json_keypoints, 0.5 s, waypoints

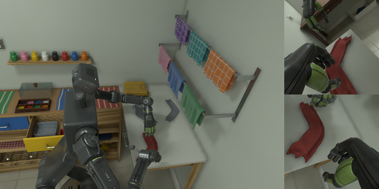R 409 -177 265, 3 2 -100, 75 67 4, 34, tips 15 23 124, 21 71 125, 4 71 125, -13 72 121, -28 74 109. L 447 65 266, -1 -11 -99, 6 99 -11, 35, tips 15 -22 124, 21 -72 125, 4 -72 125, -12 -73 122, -27 -75 109. Base. Camera 68 -898 1383, 25 76 -60, 97 -24 10
{"right": {"points": [405.3, -179.8, 384.7, 389.5, -194.6, 263.7, 429.4, -159.0, 266.0], "thumb": [14.9, 22.5, 124.4], "index": [21.5, 70.9, 125.4], "middle": [3.9, 71.2, 125.3], "ring": [-12.6, 71.6, 121.5], "little": [-27.5, 73.7, 109.3]}, "left": {"points": [448.2, 78.6, 385.5, 448.2, 92.3, 263.1, 445.0, 37.7, 269.4], "thumb": [15.4, -21.8, 124.3], "index": [20.8, -71.8, 125.4], "middle": [4.2, -71.9, 125.2], "ring": [-12.0, -72.8, 122.0], "little": [-27.5, -74.7, 109.1]}, "base": [0.0, 0.0, 0.000]}

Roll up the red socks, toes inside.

{"right": {"points": [407.1, -258.5, 382.2, 407.0, -257.8, 259.2, 445.2, -221.2, 271.3], "thumb": [15.0, 22.4, 124.4], "index": [21.5, 70.5, 125.4], "middle": [3.9, 70.9, 125.3], "ring": [-12.6, 72.3, 121.5], "little": [-27.5, 73.5, 109.3]}, "left": {"points": [387.9, -76.7, 346.4, 404.9, -53.8, 226.6, 371.1, -97.6, 226.2], "thumb": [15.4, -22.8, 124.3], "index": [20.9, -70.8, 125.4], "middle": [4.2, -72.1, 125.1], "ring": [-13.0, -71.8, 122.0], "little": [-27.5, -74.2, 109.1]}, "base": [0.1, 0.0, 0.000]}
